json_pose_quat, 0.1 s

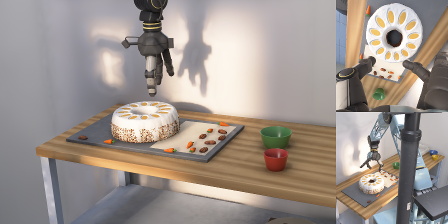R 782 -41 178, -1 0 -100, 77 64 0, 71, tips 0 -57 176, 30 119 162, 0 38 167, -30 119 162. Base. Camera -303 -1434 669, 60 74 -32, 76 -64 -6
{"arm": {"position": [0.782, -0.041, 0.178], "rotation": [0.004, -0.425, -0.905, 0.000], "gripper": 0.071, "thumb": [0.000, -0.057, 0.176], "index": [0.030, 0.119, 0.162], "middle": [0.000, 0.038, 0.167], "ring": [-0.030, 0.119, 0.162]}, "base": [0.000, 0.000, 0.000]}

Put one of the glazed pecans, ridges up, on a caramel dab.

{"arm": {"position": [0.811, -0.078, 0.155], "rotation": [0.000, -0.495, -0.869, -0.001], "gripper": 0.055, "thumb": [0.000, -0.048, 0.174], "index": [0.030, 0.124, 0.156], "middle": [0.000, 0.028, 0.160], "ring": [-0.030, 0.124, 0.156]}}
